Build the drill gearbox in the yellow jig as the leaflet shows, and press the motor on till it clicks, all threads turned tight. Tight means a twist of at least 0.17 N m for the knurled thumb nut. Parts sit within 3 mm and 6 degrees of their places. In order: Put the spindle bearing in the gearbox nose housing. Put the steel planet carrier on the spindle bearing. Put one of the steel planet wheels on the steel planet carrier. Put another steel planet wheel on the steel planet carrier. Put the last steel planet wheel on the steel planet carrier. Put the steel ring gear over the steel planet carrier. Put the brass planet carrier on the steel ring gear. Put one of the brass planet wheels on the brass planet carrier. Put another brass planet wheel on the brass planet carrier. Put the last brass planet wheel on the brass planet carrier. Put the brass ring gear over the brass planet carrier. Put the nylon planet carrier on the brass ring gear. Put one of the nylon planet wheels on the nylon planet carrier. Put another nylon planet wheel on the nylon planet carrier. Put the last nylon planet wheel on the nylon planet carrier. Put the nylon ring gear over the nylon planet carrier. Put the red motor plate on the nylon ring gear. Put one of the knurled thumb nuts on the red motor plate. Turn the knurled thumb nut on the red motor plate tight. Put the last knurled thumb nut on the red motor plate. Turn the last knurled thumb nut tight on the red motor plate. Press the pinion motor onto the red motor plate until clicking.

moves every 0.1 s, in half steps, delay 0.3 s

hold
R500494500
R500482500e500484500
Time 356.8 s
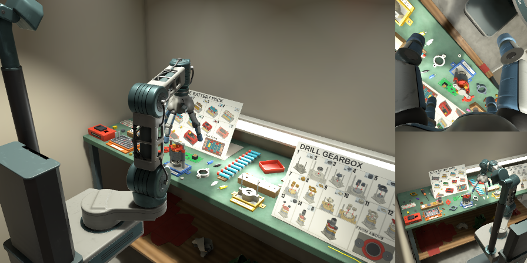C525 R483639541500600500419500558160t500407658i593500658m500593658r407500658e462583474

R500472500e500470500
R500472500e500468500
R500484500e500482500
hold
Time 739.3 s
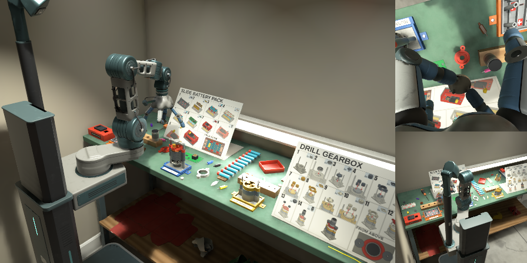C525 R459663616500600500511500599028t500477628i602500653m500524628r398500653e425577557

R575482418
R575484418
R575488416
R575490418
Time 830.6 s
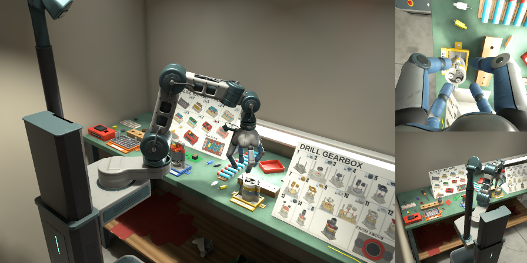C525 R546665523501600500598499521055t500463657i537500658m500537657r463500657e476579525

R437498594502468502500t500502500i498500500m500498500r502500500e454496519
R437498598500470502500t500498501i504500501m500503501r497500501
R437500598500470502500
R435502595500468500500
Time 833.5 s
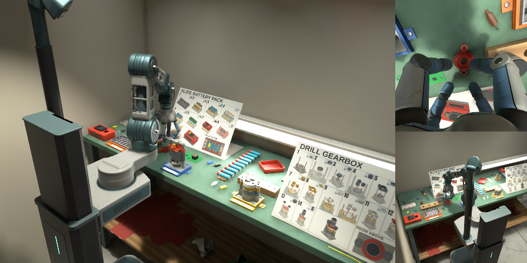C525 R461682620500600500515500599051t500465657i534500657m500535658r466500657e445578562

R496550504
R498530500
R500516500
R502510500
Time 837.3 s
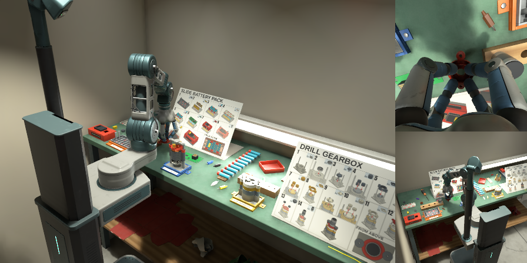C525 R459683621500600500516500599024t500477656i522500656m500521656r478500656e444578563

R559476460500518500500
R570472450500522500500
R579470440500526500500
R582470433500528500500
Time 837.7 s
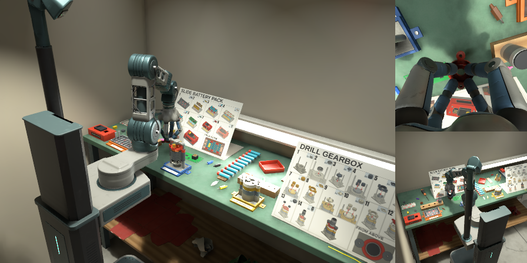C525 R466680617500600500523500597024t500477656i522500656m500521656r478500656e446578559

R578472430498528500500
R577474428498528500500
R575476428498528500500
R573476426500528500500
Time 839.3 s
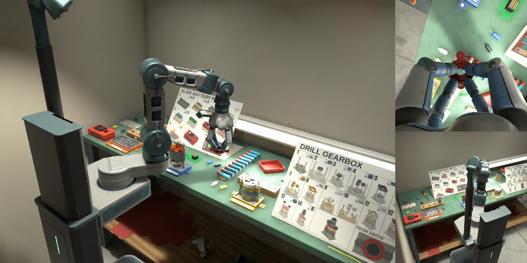C525 R526662554500600500586500551024t500477656i522500656m500521656r478500656e459577534

R558502412498528498500
R556508414500526498500
R551512419500526500500
R544514430498522500500
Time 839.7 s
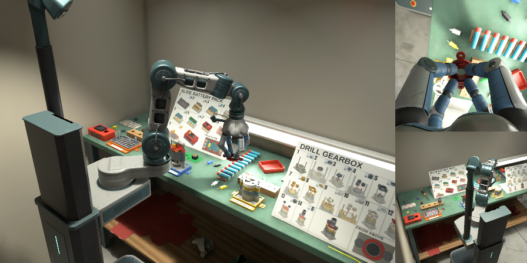C525 R539661535500600500594500533024t500477656i522500656m500521656r478500656e468578530

R535514444498518498500
R525514457500514498500
R517510470500510498500
R510506485
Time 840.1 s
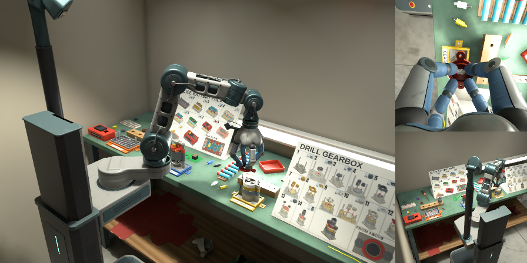C525 R549663519499600500599501516024t500477656i522500656m500521656r478500656e479580524

hold
hold
hold
hold
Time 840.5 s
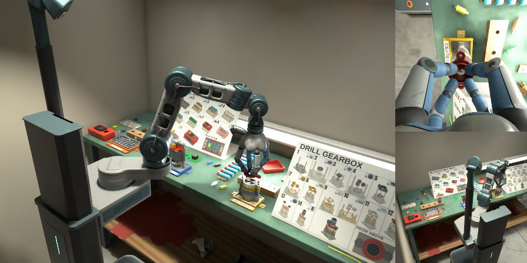C525 R553665513500600500599500510024t500477656i522500656m500521656r478500656e483582521

R500510502500502500500
R502518502
R502518500500502500500
R500514500
R500510500
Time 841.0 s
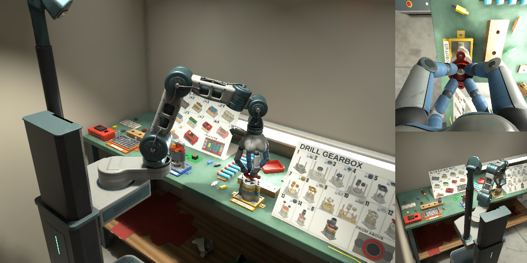C525 R552667514500600500600500510024t500477656i522500656m500521656r478500656e483582521

R500508500
R500506500
hold
hold
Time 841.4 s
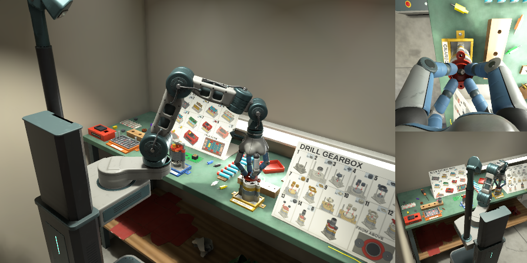C525 R553669514500600500600500509024t500477656i522500656m500521656r478500656e484582521

hold
R500506500
R500514500
R500516500
R500514500
hold
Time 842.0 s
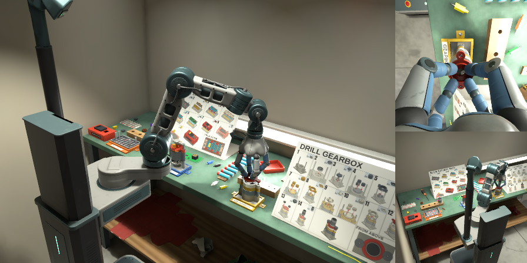C525 R553670514500600500600500509024t500477656i522500656m500521656r478500656e485582521

R500504500
R500502500
hold
hold
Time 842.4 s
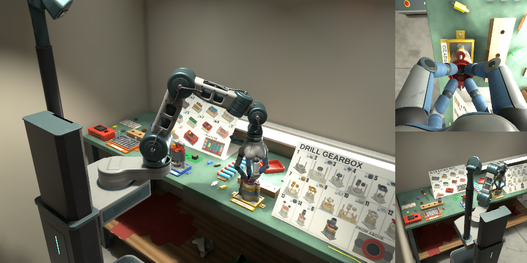C525 R553673513500600500600500509024t500477656i522500656m500521656r478500656e486583521

Ri485500492
Rt500504498i491500495m500491495r508500496
Rt500495500i503500499m500504499r496500499
Rt500489501i512500501m500513501r488500501
Rt500488502i514500502m500515502r486500502
Ri510500502m500511502r490500502
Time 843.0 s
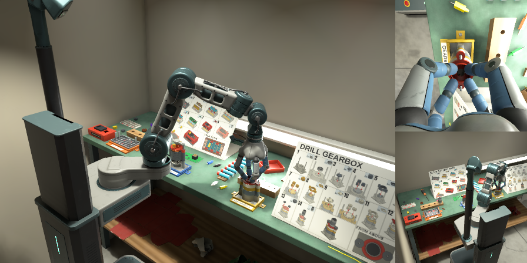C525 R553674513500600500600500509025t500477656i522500656m500521656r478500656e486583521

Rt500497501
Rm500501500
hold
R500496500
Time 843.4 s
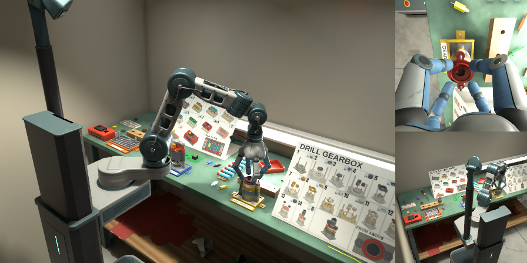C525 R553674513500600500600500509049t500466657i533500657m500533657r466500657e486583521

R500490500
R500480500
R500472500
R500468500
R500468500
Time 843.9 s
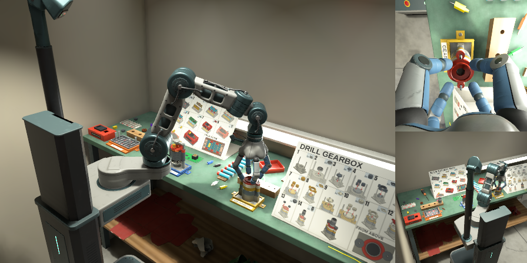C525 R553673513500600500600500509050t500465658i534500657m500534657r465500657e485582521

R500480500
hold
hold
R488498515t500506499i496500500m500496500r504500500
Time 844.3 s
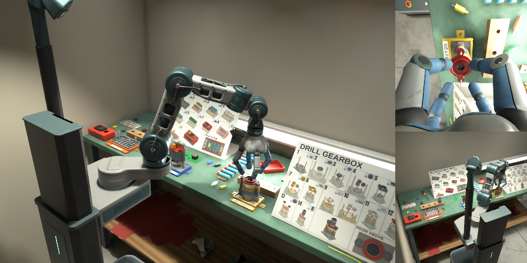C525 R553667513500600500600500509050t500465658i534500657m500534657r465500657e484582521

R476494532t500506499
R462488550t500505500i496500500m500496500r504500500e464488516
R453488561t500504500i496500500m500496500r504500500
R444486572i496500500m500496500r504500500
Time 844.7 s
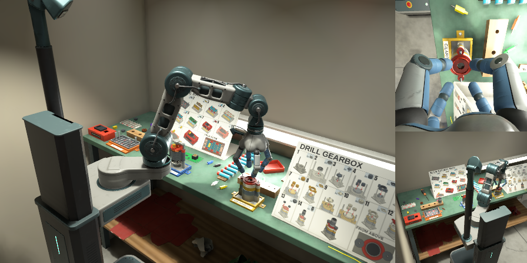C525 R552666514500600500600500509048t500466658i534500657m500534657r466500657e483581521

R436484583t500501500i499500500m500499500r501500500
R432484589t500504499i494500498m500494498r506500498
R432486587t500501500i499500500m500499500r502500500
R430488585t500504499i494500498m500494498r506500498
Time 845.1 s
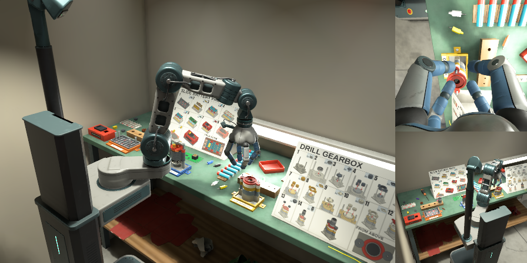C525 R543663526501600500600499509037t500473657i529500657m500529657r471500657e473579526

R430490585t500499501i502500501m500502501r498500501
R428490584i501500501m500501501r499500501
R428492584
R428494584t500499500
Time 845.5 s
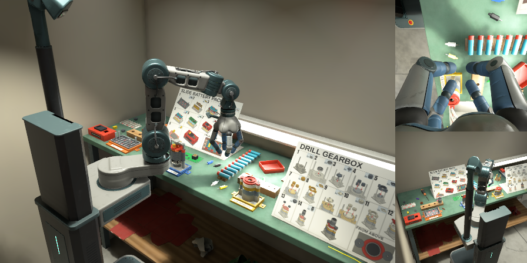C525 R528660545501600500600499509031t500475657i525500656m500525656r475500656e459577533

R426494582
R426496582
R426498582
R426500582
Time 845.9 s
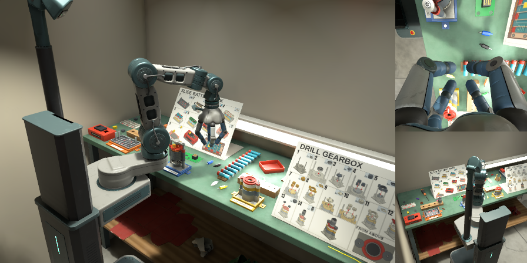C525 R513659562501600500600499509033t500474658i526500657m500526657r474500657e447578536

R425502580
R423502580
R423504580
R423506580500498502500
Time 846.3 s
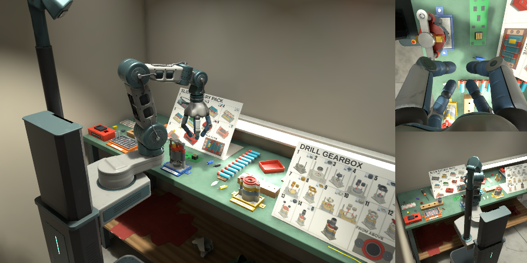C525 R497658580501600500600499509034t500474657i526500657m500526657r474500657e439579539

R423508578
R423508578
R421510578502500500500
R421512576
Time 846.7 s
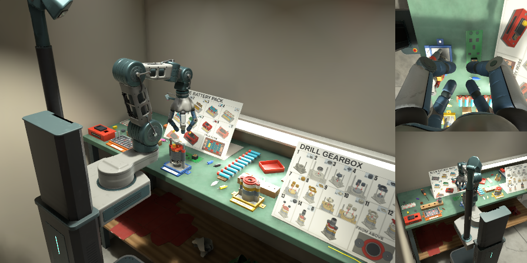C525 R481659596500600500600500509034t500474657i526500657m500526657r474500657e435579543

R421512576
R421512576
R419516573
R419516573
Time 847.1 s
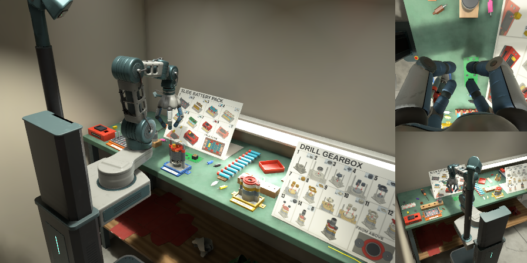C525 R464661613500600499600500509034t500474657i526500657m500526657r474500657e432578551

R419516573
R419518573
R419520573
R419520573
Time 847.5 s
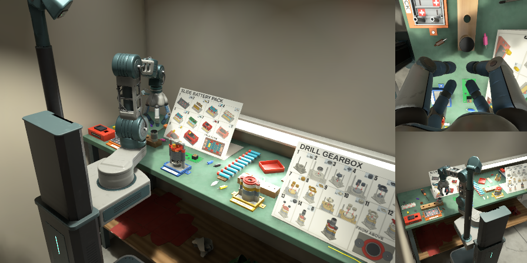C525 R447664628500600499600500509034t500474657i526500657m500526657r474500657e429577562

R420522571
R420522571
R420522571
R420522571
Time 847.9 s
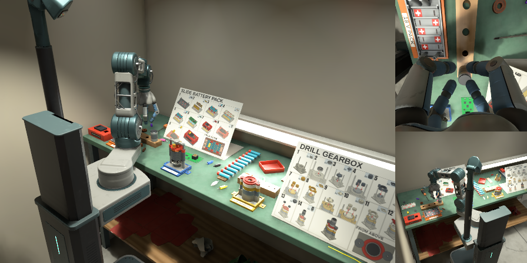C525 R430668644500600499600500509034t500474657i526500657m500526657r474500657e424579576

R420522571
R424522570
R428522564
R437520555
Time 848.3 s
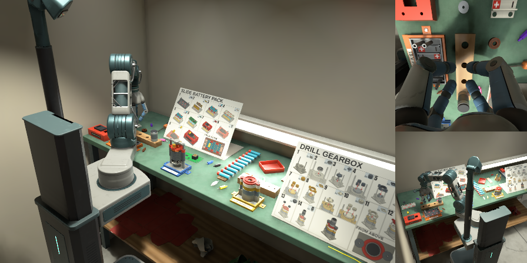C525 R413673659500600499600500509034t500474657i526500657m500526657r474500657e417584591

R448516547
R464510534
R475506523
R487504513
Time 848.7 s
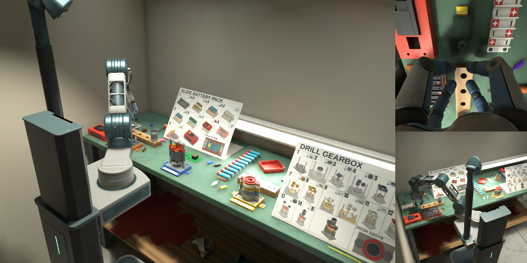C525 R398678672500600499600500510034t500474657i526500657m500526657r474500657e408592604

hold
hold
R502498500
hold
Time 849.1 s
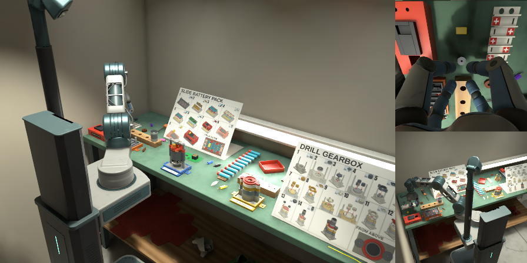C525 R391679677500600500600500510034t500474657i526500657m500526657r474500657e405597609

hold
R500520500
R500540500
R500550500
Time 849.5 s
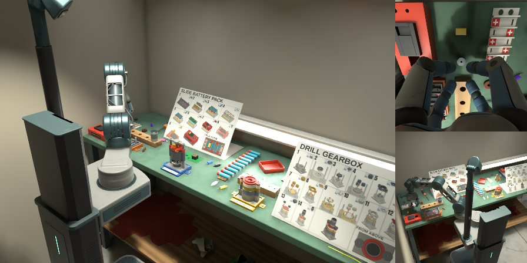C525 R391679678500600500600500510034t500474657i526500657m500526657r474500657e405597609

R502548500
R502546500
R502546500
R500538500
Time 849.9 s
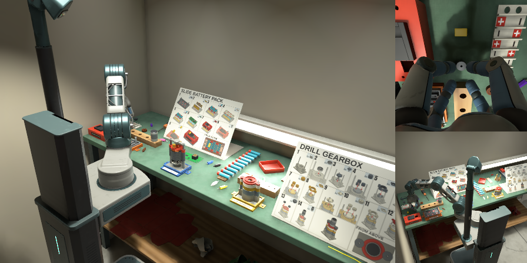C525 R391686678500600500600500510034t500474657i526500657m500526657r474500657e404599610

R500526500
R500514500
R500508500
R500504500
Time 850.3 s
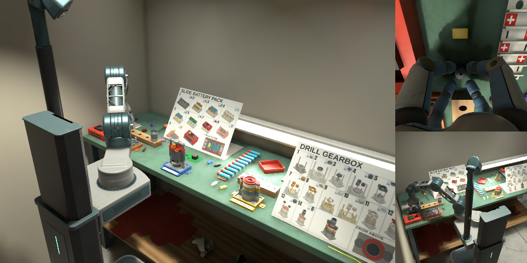C525 R392696678500600500600500510034t500474657i526500657m500526657r474500657e404602613

R500502500
hold
hold
Rt500505500i495500500m500495500r504500500
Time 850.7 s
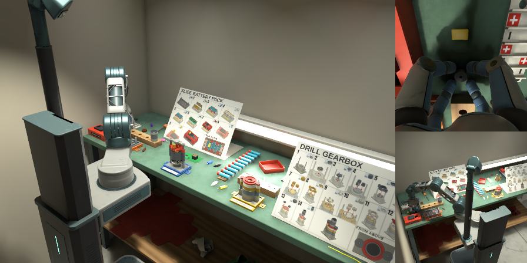C525 R392698678500600500600500510034t500474657i526500657m500526657r474500657e404603613

hold
Rt500505500i495500500m500495500r504500500
Rt500505500i495500500m500495500r505500500
Rt500505500i495500500m500495500
Rt500500499i495500500m500499500r500500501
Rt500502499i497500499m500496499r503500499
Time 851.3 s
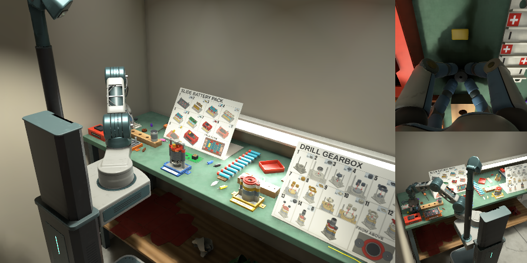C525 R392698678500600500600500510024t500479657i522500657m500522657r477500657e404603613

Rt500505497i493500496m500492496r508500496
Rt500507497i492500495m500490495r510500495
R500496500
R500488500
R500482500
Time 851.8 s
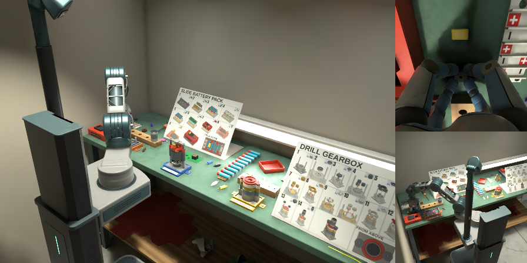C525 R392698678500600500600500510021t500480657i519500658m500520658r479500658e404603613

R500476498
R500466500
R500456500r509500496
R500452500i492500497m500490496
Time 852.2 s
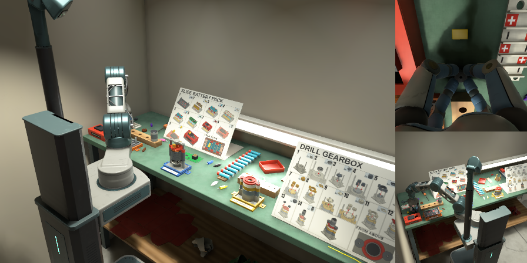C525 R392696678500600500600500510020t500481657i519500657m500520657r480500657e404602613

R500454500i491500496m500490495
R500472500t500507497r510500495
hold
hold
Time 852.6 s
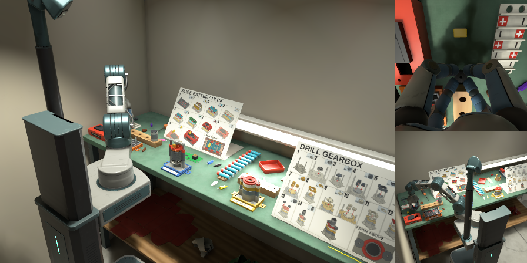C525 R392687678500600500600500510020t500481657i519500657m500520657r480500657e404599611

Ri490500495m500489495
Rr511500495
R509496493500496500500
R520490480500494500500m500488495
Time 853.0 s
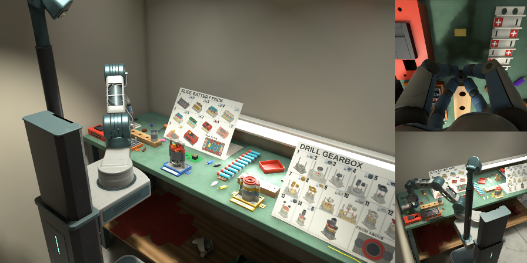C525 R392684678500600500600500510020t500481657i519500657m500520657r480500657e404598610

R538482466500490500500i489500495
R552478453500484500500t500508497m500488494r512500495
R565474443500480500500
R576470434500478500500
